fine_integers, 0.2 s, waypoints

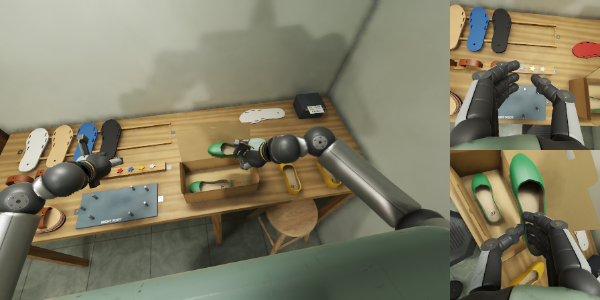R 516 -141 987, 49 35 -80, 86 -36 37, 0, tips 0 -8 144, 23 4 145, 0 6 146, -23 5 146. L 552 303 1019, 67 -2 -75, -2 -100 0, 20, tips 0 20 145, 23 -18 147, 0 -18 147, -23 -18 147. Base. Head -10 56. Camera 124 -12 1630, 55 -10 -83, -17 -99 0
51604,-14056,98721,23855,17702,9866,0,0,-836,14353,2303,389,14482,0,602,14642,-2303,481,14576,55207,30317,101893,29242,-276,11153,1984,0,1962,14508,2303,-1792,14656,0,-1792,14656,-2303,-1792,14656,0,0,0,-1730,9760

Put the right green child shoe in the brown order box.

51987,-11691,97796,22512,19290,8580,0,0,1055,13348,2303,-515,14034,0,-695,13952,-2303,-345,14238,55209,30315,101888,29237,-277,11149,1999,0,1975,14437,2303,-1805,14651,0,-1805,14651,-2303,-1805,14651,3,0,0,-1720,9754
